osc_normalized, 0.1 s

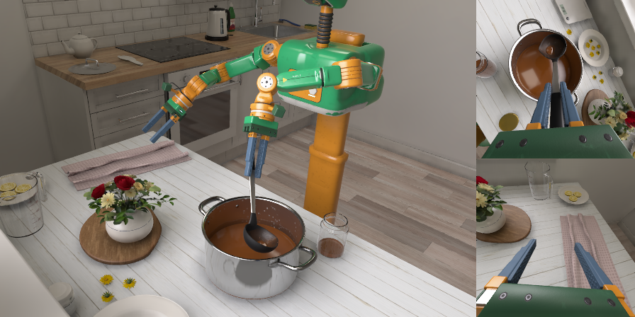R 512 -339 174, 73 -24 -64, -31 -95 0, 80. L 531 142 236, 47 26 -84, 85 -38 36, 18. Camera 1197 712 742, -64 -60 -47, -70 72 3

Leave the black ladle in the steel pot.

[0.000, 0.000, 0.000, 0.000, 0.000, 0.000, -0.99, 0.008, 0.012, -0.098, -0.031, -0.031, 0.038, 1.00]
